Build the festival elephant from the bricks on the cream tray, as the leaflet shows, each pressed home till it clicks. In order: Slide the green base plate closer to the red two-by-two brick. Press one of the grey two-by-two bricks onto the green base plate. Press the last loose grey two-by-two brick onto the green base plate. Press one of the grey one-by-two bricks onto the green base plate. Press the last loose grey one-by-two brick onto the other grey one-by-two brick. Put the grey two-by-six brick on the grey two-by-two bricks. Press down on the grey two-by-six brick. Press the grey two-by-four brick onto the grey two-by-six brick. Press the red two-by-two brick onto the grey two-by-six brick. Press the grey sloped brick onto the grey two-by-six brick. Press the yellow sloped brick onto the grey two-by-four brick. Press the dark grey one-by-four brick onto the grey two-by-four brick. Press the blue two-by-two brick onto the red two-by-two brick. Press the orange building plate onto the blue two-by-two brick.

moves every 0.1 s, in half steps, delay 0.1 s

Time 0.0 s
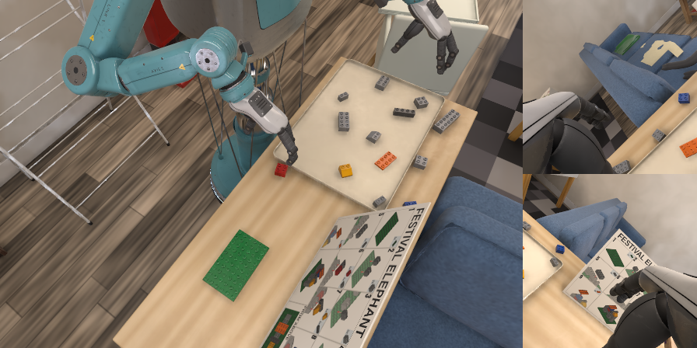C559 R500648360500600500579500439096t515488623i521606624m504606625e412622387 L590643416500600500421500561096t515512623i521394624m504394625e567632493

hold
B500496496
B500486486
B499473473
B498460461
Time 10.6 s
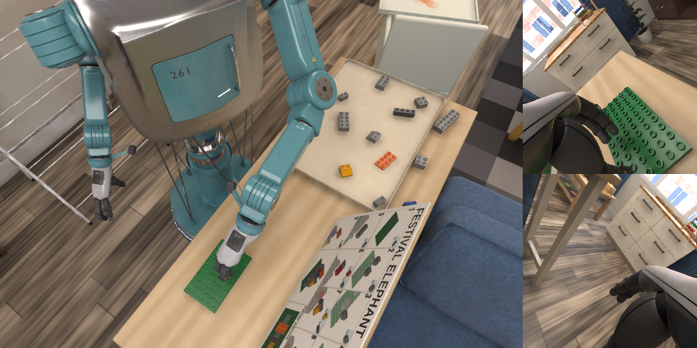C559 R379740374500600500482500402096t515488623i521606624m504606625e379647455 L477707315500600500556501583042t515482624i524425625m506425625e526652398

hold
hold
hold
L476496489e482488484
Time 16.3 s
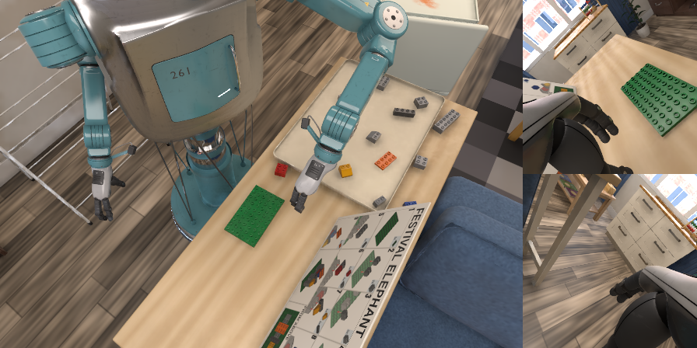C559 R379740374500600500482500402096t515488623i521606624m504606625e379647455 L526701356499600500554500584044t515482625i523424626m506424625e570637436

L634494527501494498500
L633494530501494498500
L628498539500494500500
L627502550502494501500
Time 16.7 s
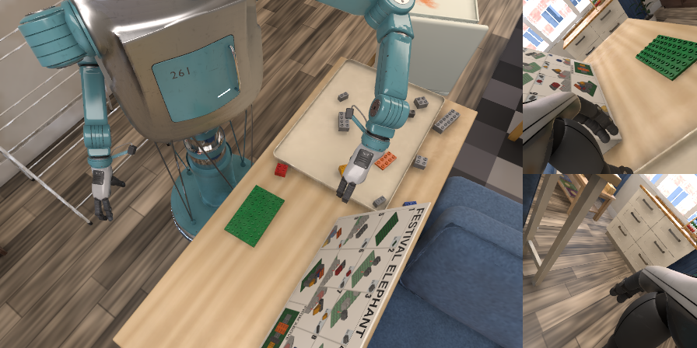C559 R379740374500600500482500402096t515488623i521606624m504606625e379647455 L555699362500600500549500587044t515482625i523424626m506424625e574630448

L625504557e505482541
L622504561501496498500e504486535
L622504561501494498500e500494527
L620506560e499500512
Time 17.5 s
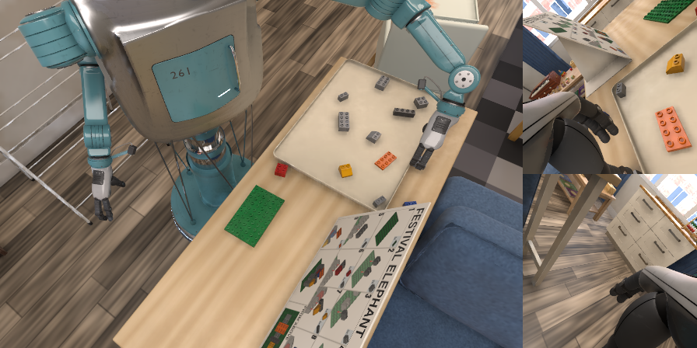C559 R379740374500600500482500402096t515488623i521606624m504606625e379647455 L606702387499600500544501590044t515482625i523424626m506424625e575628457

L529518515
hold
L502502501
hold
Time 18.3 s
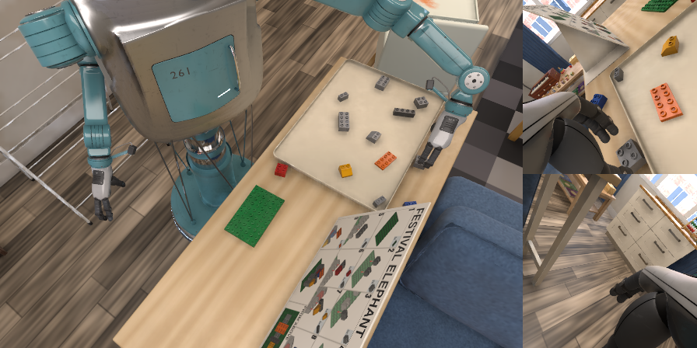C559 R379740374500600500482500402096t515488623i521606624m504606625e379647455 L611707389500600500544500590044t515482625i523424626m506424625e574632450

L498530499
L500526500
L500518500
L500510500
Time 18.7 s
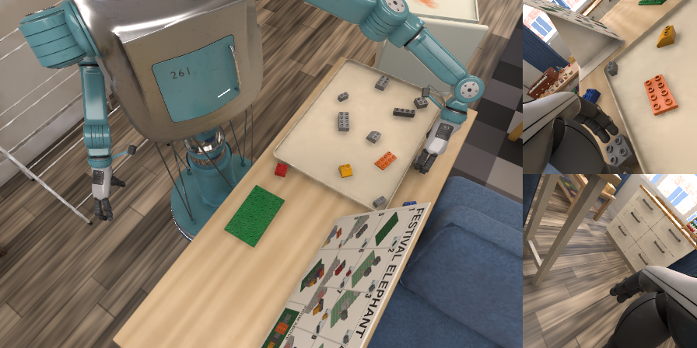C559 R379740374500600500482500402096t515488623i521606624m504606625e379647455 L611713389500600500544500590044t515482625i523424626m506424625e572636446

hold
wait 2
Lt500494500i500506500m500505500
hold
Lt500494500i500506500m500505500
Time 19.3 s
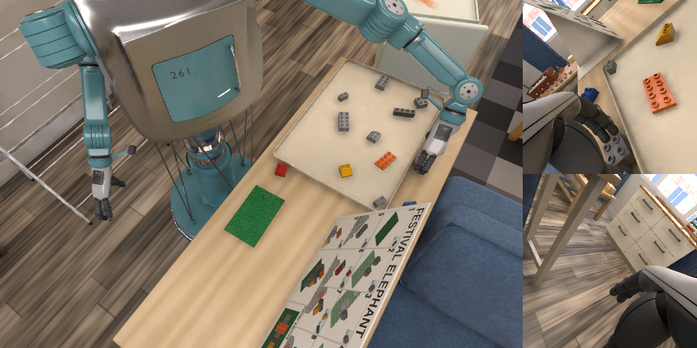C559 R379740374500600500482500402096t515488623i521606624m504606625e379647455 L611714389500600500544500590041t515481625i524426626m506425625e572637445

Lt500494500i500506500m500505500
Lt500495500i500506500m500505500
Lt500500499i500501500m500505500
L500496500t501493498i500504499m500502499
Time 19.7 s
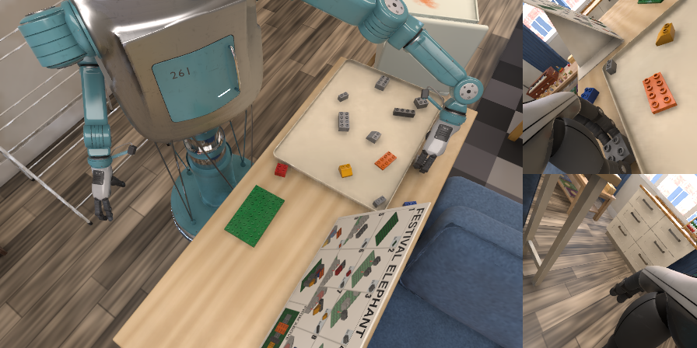C559 R379740374500600500482500402096t515488623i521606624m504606625e379647455 L611714389500600500544500590029t515476625i524432626m506431626e572637445

L500488500t502482495i499508497m500506497
L500478500t503473492i498512496m500510495
L500468500t503472491i498514496m500512495
L500464500
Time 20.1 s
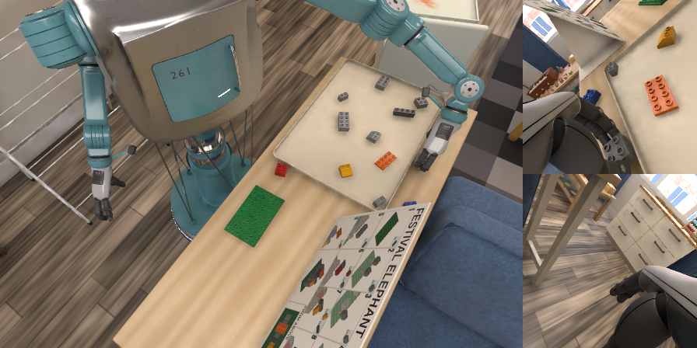C559 R379740374500600500482500402096t515488623i521606624m504606625e379647455 L611711389500600500544500590026t515474624i524433625m506433625e573635447

L500462500498498499500m499511496
L500472500
L500488500500500500500
hold
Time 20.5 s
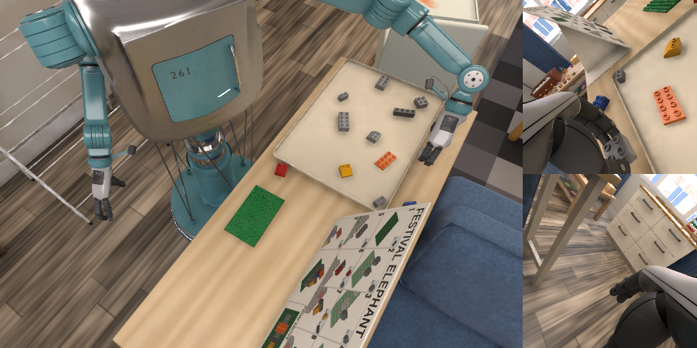C559 R379740374500600500482500402096t515488623i521606624m504606625e379647455 L611704389501600500543500590026t515474624i524433626m506433625e574631452

hold
L500500500
L488496497
L465490492e506482531
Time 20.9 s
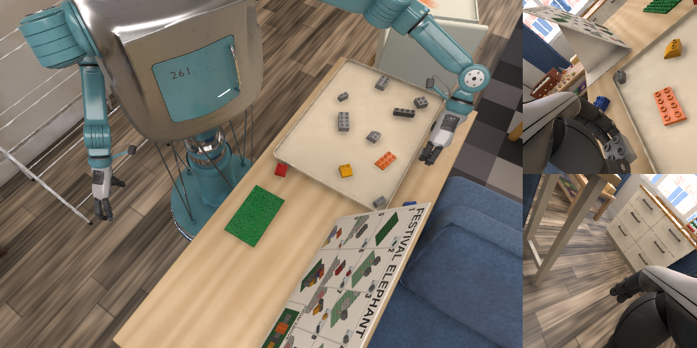C559 R379740374500600500482500402096t515488623i521606624m504606625e379647455 L611704389500600500543500590026t515474624i524433626m506433625e574631452

L434488485e507474546
L405488476499502502500
L385494473499504502500
L377496471499504502500
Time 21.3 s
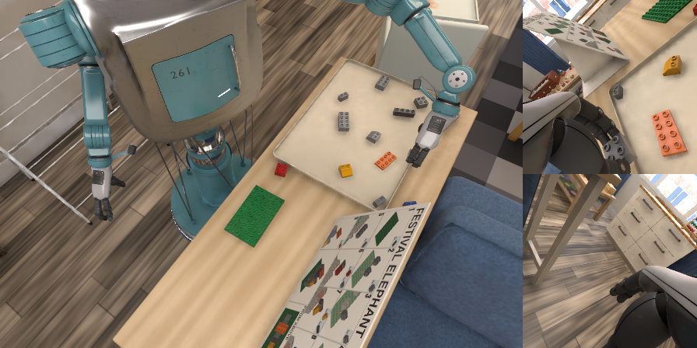C559 R379740374500600500482500402096t515488623i521606624m504606625e379647455 L598702385500600500544500590026t515474624i524433626m506433625e575627460

L375494470499504502500
L375494470501504502500
L375496470501504502500
L376498468499506502500e502506473
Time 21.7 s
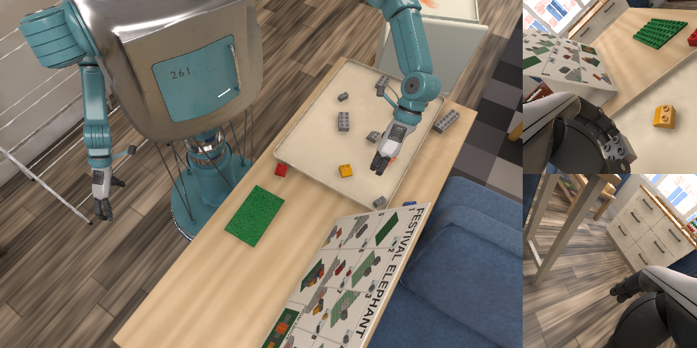C559 R379740374500600500482500402096t515488623i521606624m504606625e379647455 L572701379500600501546499589026t515474624i524433626m506433625e575626464

L375500470499506504500
L377502471499504504500
L375506470501504502500
L375508470501504502500
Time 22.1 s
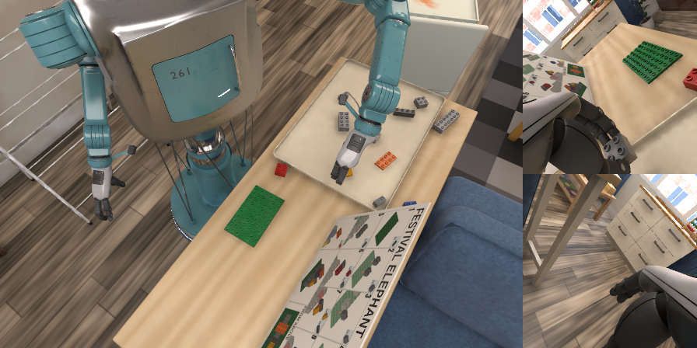C559 R379740374500600500482500402096t515488623i521606624m504606625e379647455 L542701371498600501550500587026t515474624i524433626m506433625e575630454

L378508469499504502500
L377508471499504502500
L379510471500504500500
L382516470e457552427
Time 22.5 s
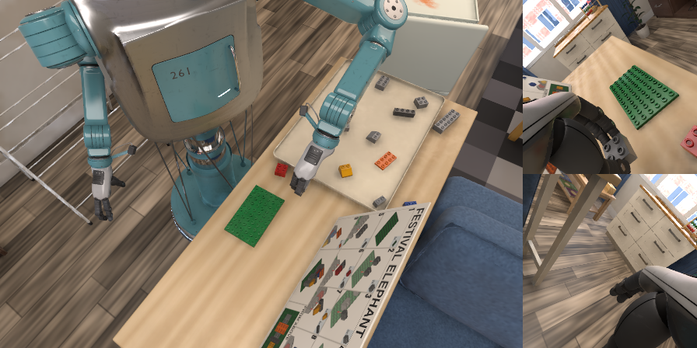C559 R379740374500600500482500402096t515488623i521606624m504606625e379647455 L519702365497600501553500585026t515474624i524433626m506433625e571638444

L401522475
L434532485
L467532492
L488520497
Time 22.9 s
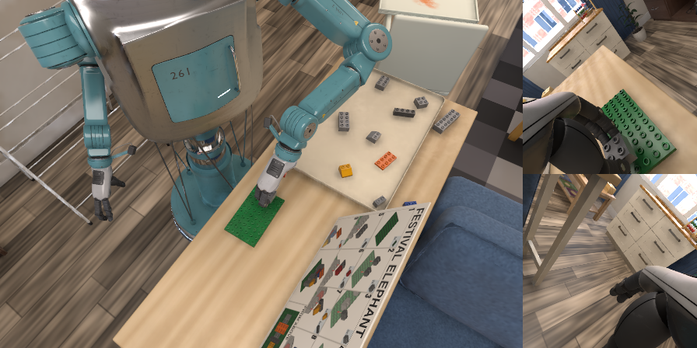C559 R379740374500600500482500402096t515488623i521606624m504606625e379647455 L498707360498600502553500585026t515474624i524433626m506433625e562649432

L498508499
L500502500499502502500
hold
L502500501500500500500t502474492
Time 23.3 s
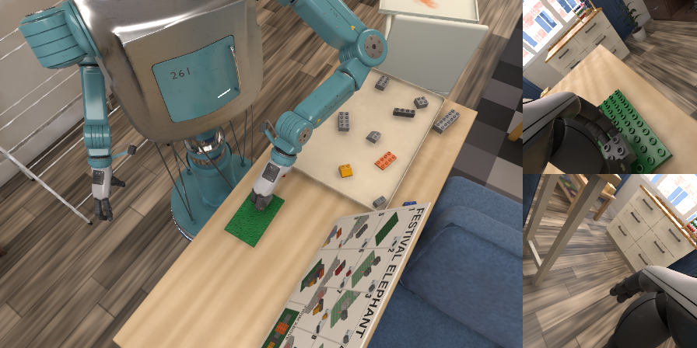C559 R379740374500600500482500402096t515488623i521606624m504606625e379647455 L496710360497600501554500584026t515474624i524433626m506433625e560650431

hold
hold
hold
hold
L498502501500498500500
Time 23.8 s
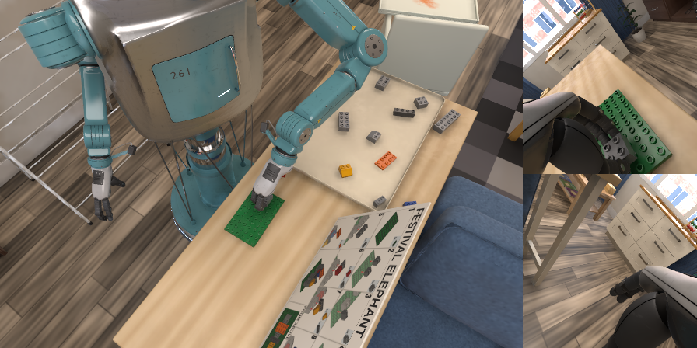C559 R379740374500600500482500402096t515488623i521606624m504606625e379647455 L497710360497600501554500584026t515474624i524433626m506433625e561650431

L496502501498496499500
L496502501
L498504501
L500506500
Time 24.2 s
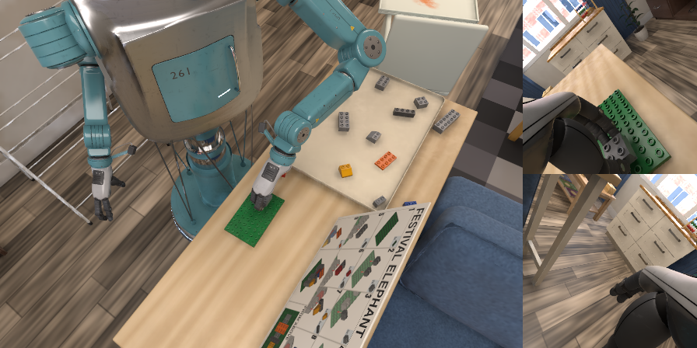C559 R379740374500600500482500402096t515488623i521606624m504606625e379647455 L496711360498600501552501585026t515474624i524433626m506433625e560651432

L500508500
L500510500
L500514500
L500518500
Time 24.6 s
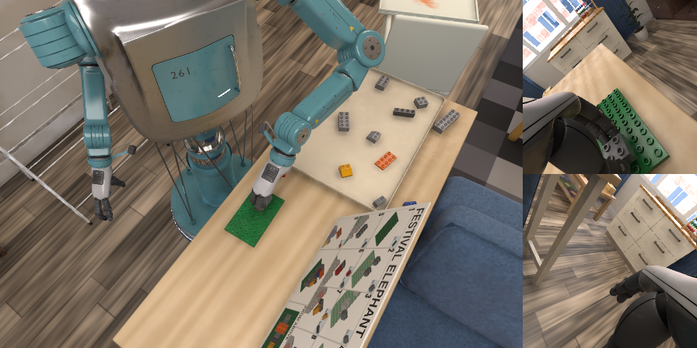C559 R379740374500600500482500402096t515488623i521606624m504606625e379647455 L496712360498600500552501585026t515474624i524433626m506433625e560652432

L500520500
hold
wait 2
L500508500t501486496i499507498m500506498
L498502499500500500500t500499500i500500501m500501500
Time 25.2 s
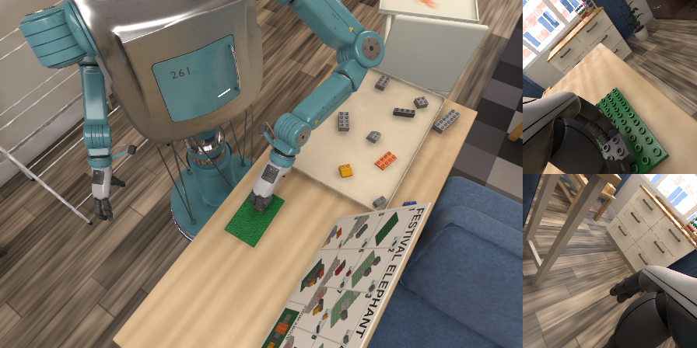C559 R379740375500600500482500402096t515488623i521606624m504606625e379647455 L496712360498600500552501585026t514474625i524434625m506433625e559652432

L498500499t500501500i500499500m500499500
Lt500501500i500498500m500498500
L499494502t500501500i500498500m500498500
L500484500t500502500i500497500m500497500
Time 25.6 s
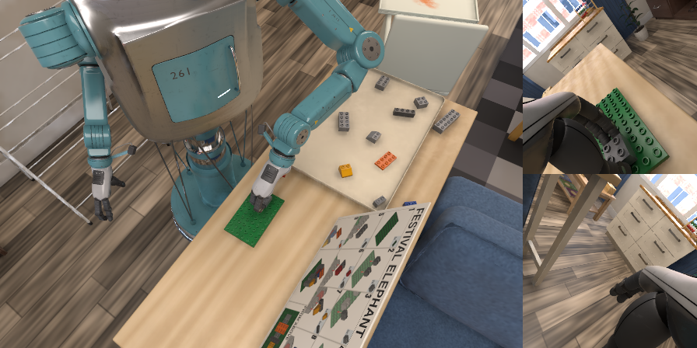C559 R379740374500600500482500402096t515488623i521606624m504606625e379647455 L496712360498600500552501585031t514477625i524432626m506431625e559652432

L501472498t501507500i500492500m500492500
L501466502m500493500
L516468517500498500500t501504499m500496500
L534474533500492500500
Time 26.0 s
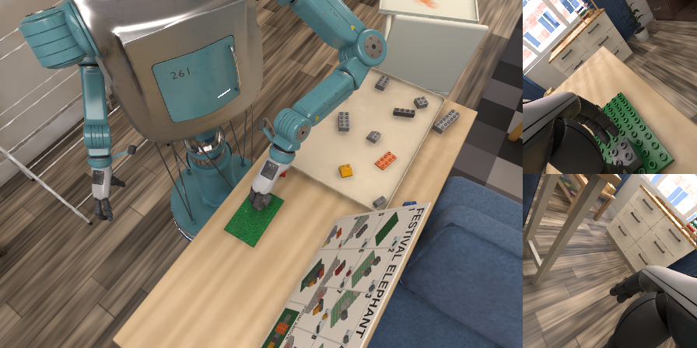C559 R379740374500600500482500402096t515488623i521606624m504606625e379647455 L496707360498600500552501585043t515482625i524425626m506424625e561650432

L551484548500470500500
L558492559500446500500
L556496558500434500500
L550498550500432500500
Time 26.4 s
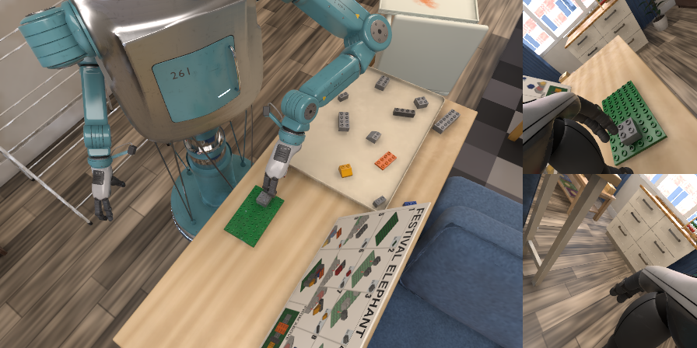C559 R379740374500600500482500402096t515488623i521606624m504606625e379647455 L505703369498600499533501594045t515483624i524423626m506424625e565649445

L546500543501432498500e492512550
L543500540501432498500
L541500539501432498500
L538502540502432499500
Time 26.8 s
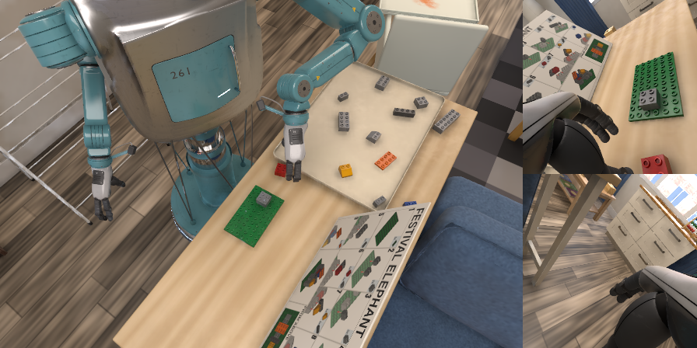C559 R379740374500600500482500402096t515488623i521606624m504606625e379647455 L515703379498600498483501599045t515483624i524423626m506424625e564651457

L537500538502430499500
L537500536501430498500e477526508
L537500536501432498500
L537500538502432499500
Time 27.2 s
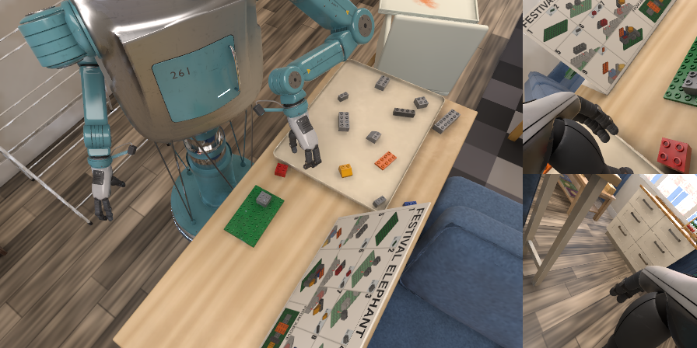C559 R379740374500600500482500402096t515488623i521606624m504606625e379647455 L525702389499600498433501574045t515483624i524423626m506424625e558657462

L539502538502432499500
L539502538502434499500
L529500529502448501500
L518498516500466500500e444542521
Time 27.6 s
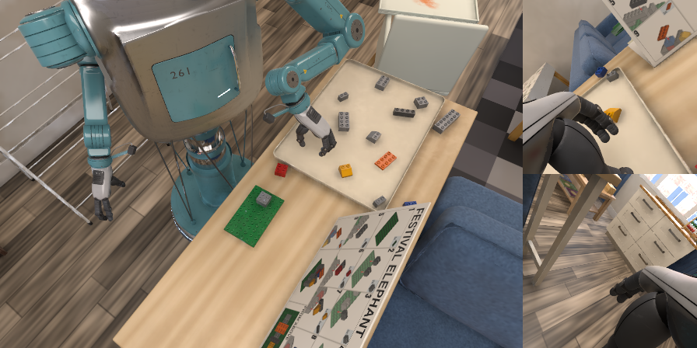C559 R379740374500600500482500402096t515488623i521606624m504606625e379647455 L532702396500600498408501539045t515483624i524423626m506424625e554661464

L517500513500472500500e393568546
L519504522502472499500e372568546
L525504528504468499500e378552531
L539502536502454499500e372542517
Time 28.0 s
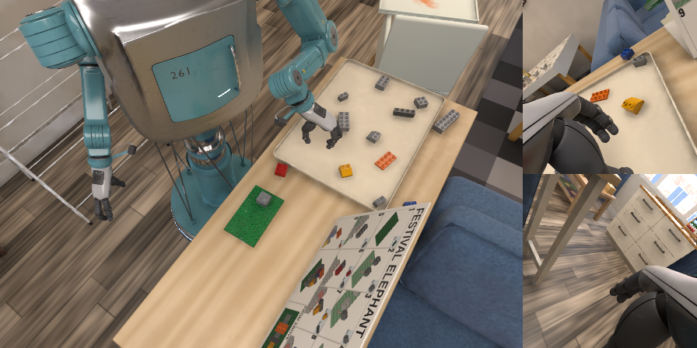C559 R379740374500600500482500402096t515488623i521606624m504606625e379647455 L536702400500600498401500515045t515483624i524423626m506424625e536672471

L558500552502444499500e371532508
L578500569502458499500e397516516
L597502574502478499500e447500530
L611500570501492498500
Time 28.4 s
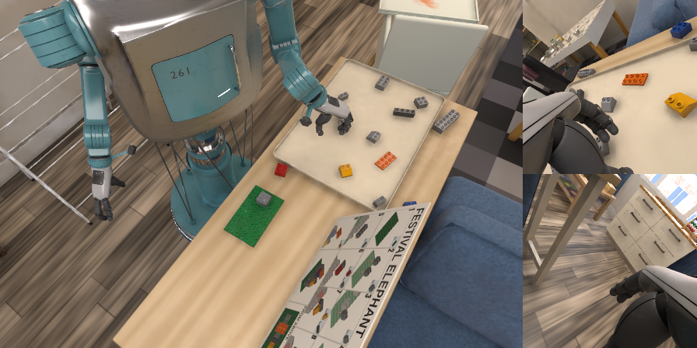C559 R379740374500600500482500402096t515488623i521606624m504606625e379647455 L551702413499600500402499481045t515483624i524423626m506424625e510678476

L618498561
L622498554
L621498550e553480524
L621496548e556478521
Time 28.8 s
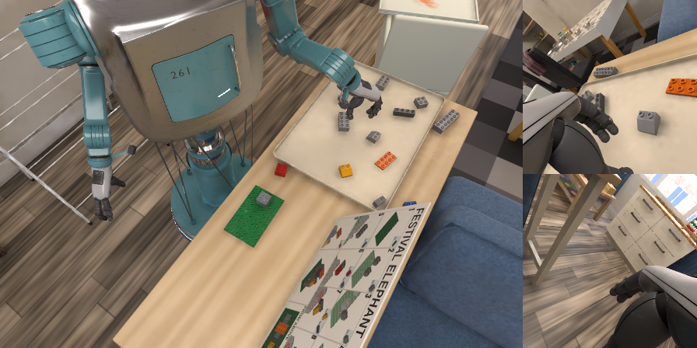C559 R379740374500600500482500402096t515488623i521606624m504606625e379647455 L573702425499600500402499479045t515483624i524423626m506424625e516675482

L623496550e556476514
L623496550e555474510
L621498550e557474506
L619500549e558474500
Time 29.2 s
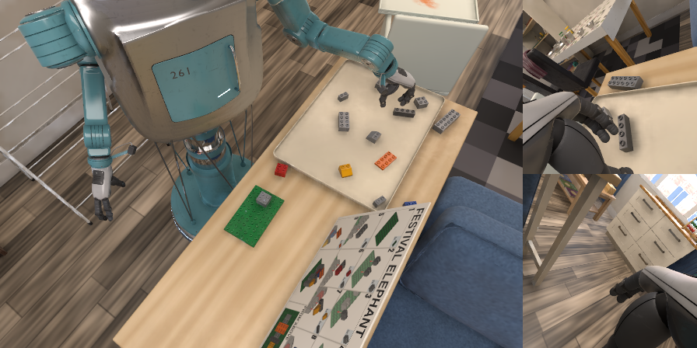C559 R379740374500600500482500402096t515488623i521606624m504606625e379647455 L599701436499600500402499479045t515483624i524423626m506424625e529670485

L612504545e553474497
L586512535
L556520523
L526516510
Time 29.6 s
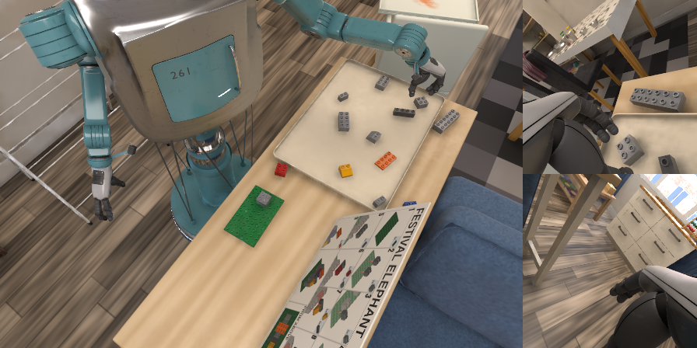C559 R379740374500600500482500402096t515488623i521606624m504606625e379647455 L623702446499600500402499479045t515483624i524423626m506424625e541664484

L508506502
hold
hold
L499516496
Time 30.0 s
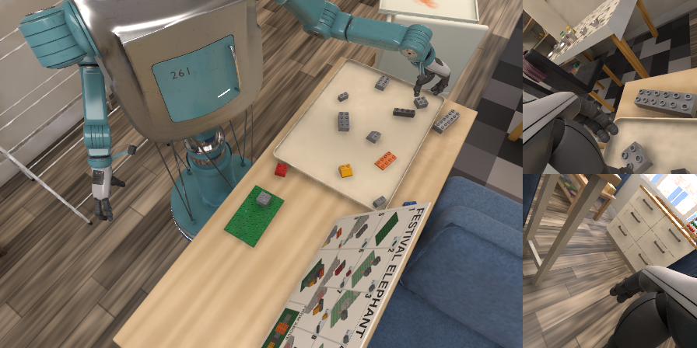C559 R379740374500600500482500402096t515488623i521606624m504606625e379647455 L625704447500600500402500479045t515483624i524423626m506424625e541664484

L500530494
L499534496
L498532499
L500526500500502500500
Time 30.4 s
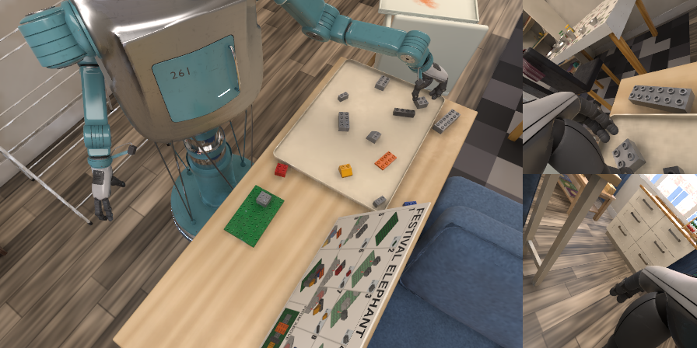C559 R379740374500600500482500402096t515488623i521606624m504606625e379647455 L625709446500600500402500479045t515483624i524423626m506424625e540666482

L500518500
hold
L500504500
hold
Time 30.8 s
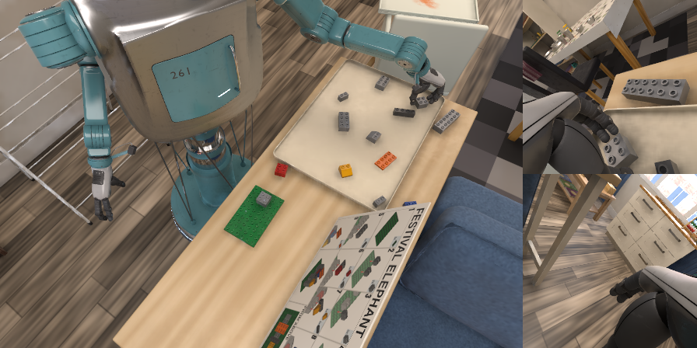C559 R379740374500600500482500402096t515488623i521606624m504606625e379647455 L625712446500600500402500480045t515483624i524423626m506424625e539666482

L500500500
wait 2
Lt500495500i500506499m500504500
hold
Lt500496501i500506500m500504501
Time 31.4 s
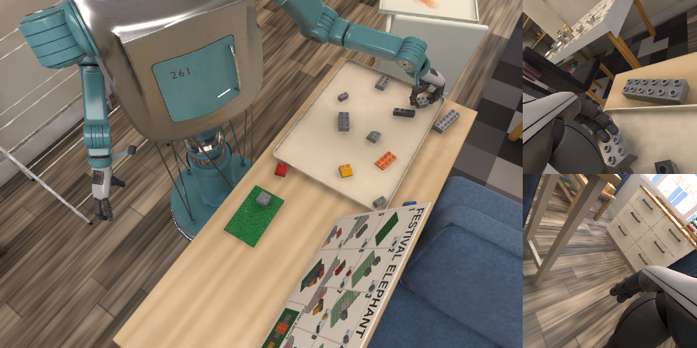C559 R379740374500600500482500402096t515488623i521606624m504606625e379647455 L625713446500600500402500480043t515482624i524425626m506424625e539666482

Lt500497500i500504500m500504500
Lt500497500i500504500m500505500
Lt500496500i500505500m500505500
Li500505500m500505500
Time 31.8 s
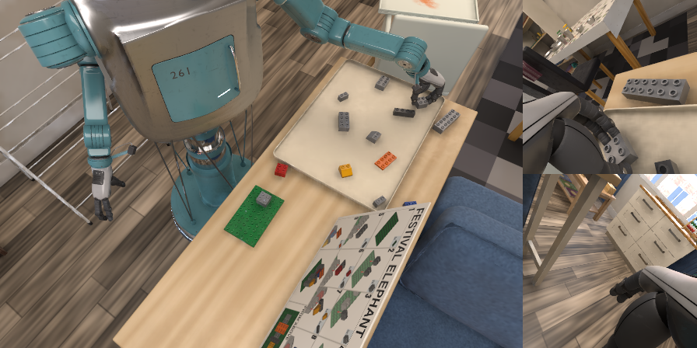C559 R379740374500600500482500402096t515488623i521606624m504606625e379647455 L625713446500600500402500480032t515477624i524432625m506430625e539666482

Lt500501500i500499500m500505500
L500496500t500491498i499504499m500504498
L500490500t501480495i499508498m500507497
L500478500t502472491i499513496m499510495
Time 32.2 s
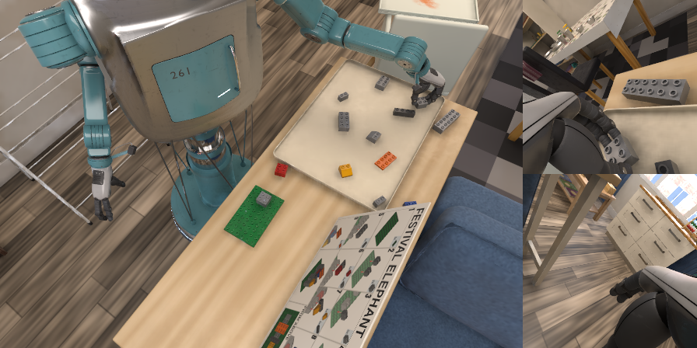C559 R379740374500600500482500402096t515488623i521606624m504606625e379647455 L625712446500600500402500480029t515477624i524433625m506434626e539666482

L500468500t502475492
L500462500t502475492i498514496m499513495
L500464500
L500472500t503475492
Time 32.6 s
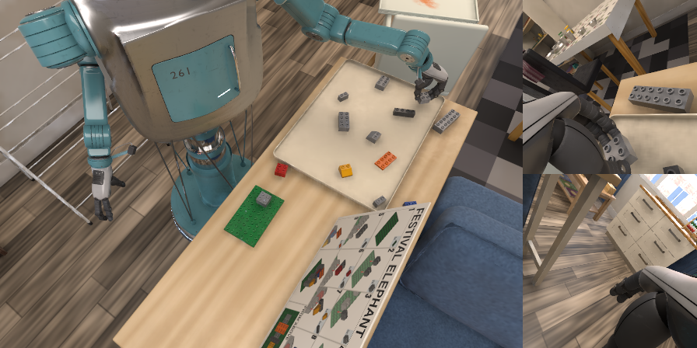C559 R379740374500600500482500402096t515488623i521606624m504606625e379647455 L625706446500600500402500480026t515475624i524434625m506434625e540665483

hold
hold
hold
hold
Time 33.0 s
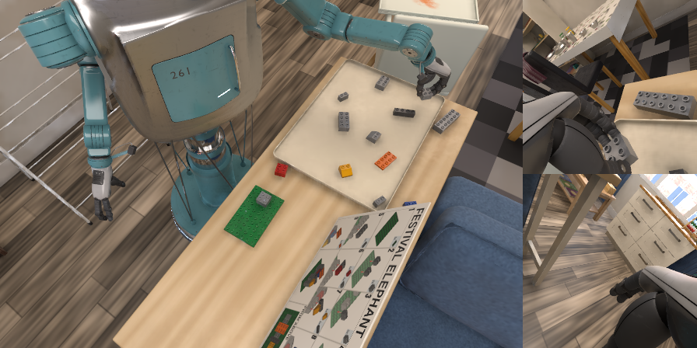C559 R379740374500600500482500402096t515488623i521606624m504606625e379647455 L625703446500600500402500480026t515475624i524434625m506434625e541664483

L478494483
L450490465500504500500e482510503
L423490444500516500500e469512512
L404490430500530500500e464512517
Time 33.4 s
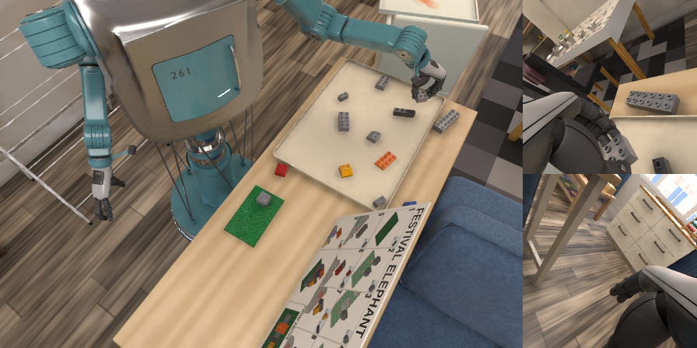C559 R379740374500600500482500402096t515488623i521606624m504606625e379647455 L618701441500600500402500482026t515475624i524434625m506434625e539666484

L393492423500542500500e463510520
L389494422500550500500e469504522
L390494420499558502500
L390492420499562502500
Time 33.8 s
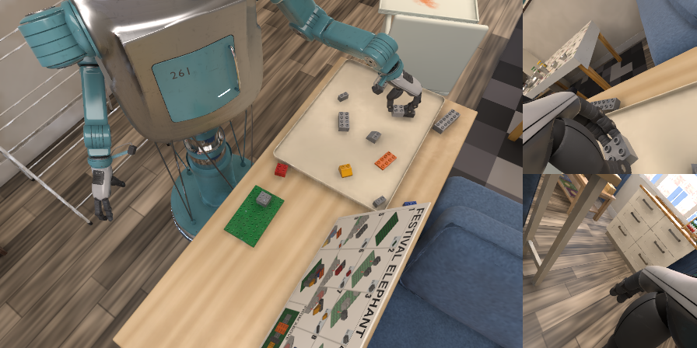C559 R379740374500600500482500402096t515488623i521606624m504606625e379647455 L595700424501600500401501514026t515475624i524434625m506434625e532668488

L390492420498566501500
L389494422497570503500
L393494423499572504500
L395494424499572502500e535486494
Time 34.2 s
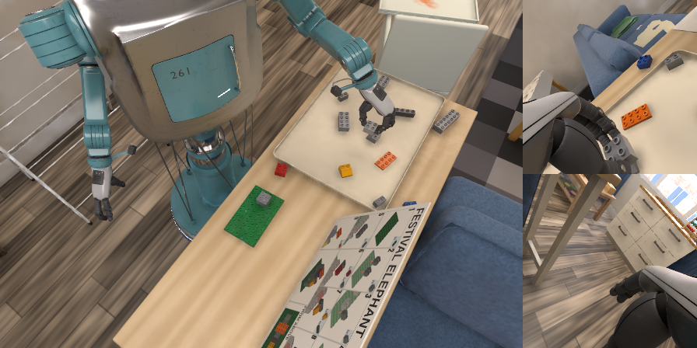C559 R379740374500600500482500402096t515488623i521606624m504606625e379647455 L572698408500600499419500559026t515475624i524434625m506434625e530666491

L397496424498572501500
L397498424498572501500
L395502424499572504500
L396504422499570504500
